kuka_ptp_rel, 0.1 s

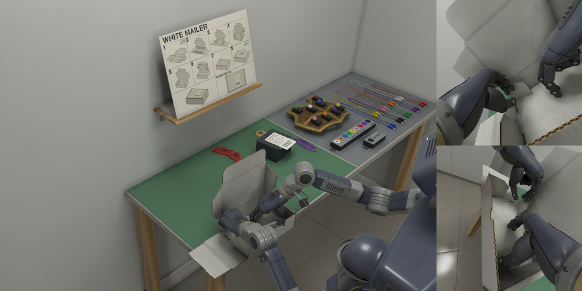R joints 9 53 -52 76 51 -73 -14, 536 57 778, 1 1 -100, 50 87 1, 77, tips 15 -2 124, 24 91 126, 6 91 125, -10 41 65, -21 39 58. L joints 44 22 -49 106 13 -53 8, 583 190 815, 48 -8 -87, -87 7 -48, 14, tips 15 -32 125, 24 -63 127, 6 -60 125, -10 -40 66, -21 -39 60. Torso joints 440. Base. Camera -263 921 1952, 64 -51 -58, -62 -78 1

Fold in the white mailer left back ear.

R: GRIP(75.6)
L: GRIP(15.1)
L: SET_index({index_x 0.1, index_y 0.9, index_z -1.2})
